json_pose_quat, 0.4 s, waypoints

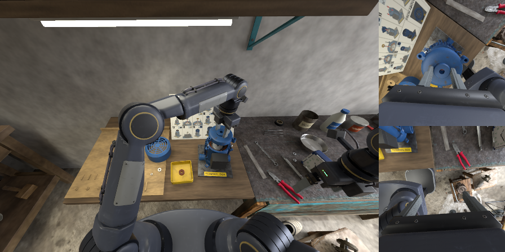R 173 -381 1172, 0 0 -100, 0 -100 0, 104. L 441 -162 1126, 0 0 -100, -90 -44 0, 43. Base. Camera 52 -5 1576, 69 -2 -73, -3 -100 0
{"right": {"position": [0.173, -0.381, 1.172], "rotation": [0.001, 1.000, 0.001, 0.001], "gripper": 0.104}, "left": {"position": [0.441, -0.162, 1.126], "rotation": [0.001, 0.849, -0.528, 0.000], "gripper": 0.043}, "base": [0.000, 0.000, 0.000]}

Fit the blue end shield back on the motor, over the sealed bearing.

{"right": {"position": [0.173, -0.380, 1.172]}, "left": {"position": [0.440, -0.161, 1.103], "rotation": [0.001, 0.849, -0.528, -0.001], "gripper": 0.033}}
